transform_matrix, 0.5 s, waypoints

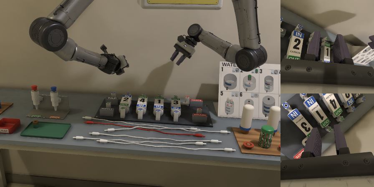R 253 -70 278, -13 60 -79, 58 70 43, 28. L 225 202 262, 85 -42 -31, -21 -82 54, 28. Base. Camera -1143 266 678, 92 -10 -38, -10 -99 2
right matrix: -0.808 0.576 -0.126 0.253 0.403 0.695 0.595 -0.070 0.431 0.430 -0.794 0.278; gripper: 0.028
left matrix: 0.481 -0.208 0.851 0.225 0.391 -0.819 -0.421 0.202 0.785 0.535 -0.313 0.262; gripper: 0.028
base: 0.000 0.000 0.000

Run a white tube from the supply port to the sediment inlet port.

right matrix: -0.808 0.575 -0.126 0.253 0.403 0.696 0.594 -0.070 0.429 0.430 -0.794 0.278
left matrix: 0.481 -0.209 0.851 0.225 0.391 -0.818 -0.421 0.201 0.785 0.535 -0.312 0.262
base: 0.009 0.044 -0.166
